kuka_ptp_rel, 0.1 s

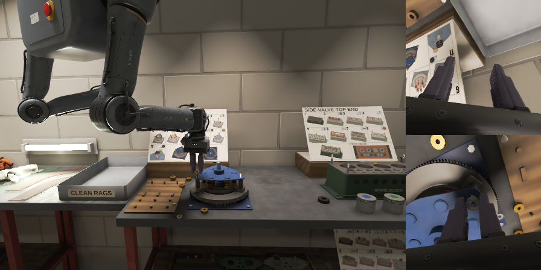R joints -21 -2 6 110 -31 -88 7, 297 -235 128, 0 1 -100, -30 95 1, 20. L joints -17 11 -20 128 36 -89 -21, 366 198 259, 32 -5 -95, 14 99 0, 52. Torso joints 672. Base. Camera -397 -722 419, 82 54 -18, 55 -84 -2

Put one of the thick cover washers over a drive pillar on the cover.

R: PTP_REL {A1 0.08, A2 0.62, A3 -0.59, A4 -0.79, A5 0.33, A6 0.78, A7 0.42}
R: GRIP(0.0)
L: PTP_REL {A1 -0.01, A2 -0.02, A3 0.09, A4 0.02, A5 -0.01, A6 -0.02, A7 -0.08}
